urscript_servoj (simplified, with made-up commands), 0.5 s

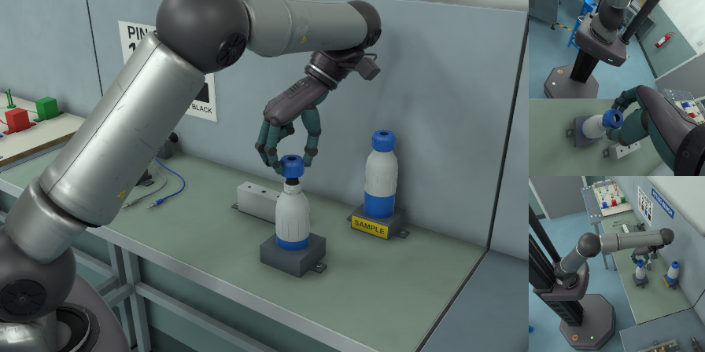R joints 17 42 37 66 -3 110 -143, 502 50 193, 0 0 -100, -95 32 0, 34, tips 15 21 125, 24 71 125, 6 70 125, -10 43 56, -22 42 51. Torso joints 590. Base. Camera -33 -617 604, 52 72 -45, 80 -60 -3
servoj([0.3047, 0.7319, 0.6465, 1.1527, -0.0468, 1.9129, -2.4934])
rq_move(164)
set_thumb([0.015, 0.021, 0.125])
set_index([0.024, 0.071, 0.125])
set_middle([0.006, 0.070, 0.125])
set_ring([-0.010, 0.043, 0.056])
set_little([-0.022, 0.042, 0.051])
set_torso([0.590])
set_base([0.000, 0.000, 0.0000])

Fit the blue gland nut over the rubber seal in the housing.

servoj([0.3197, 0.7465, 0.6480, 1.1865, -0.0487, 1.8597, -2.5174])
rq_move(203)
set_thumb([0.015, 0.033, 0.122])
set_index([0.024, 0.066, 0.124])
set_middle([0.006, 0.062, 0.123])
set_ring([-0.011, 0.043, 0.056])
set_little([-0.021, 0.041, 0.051])
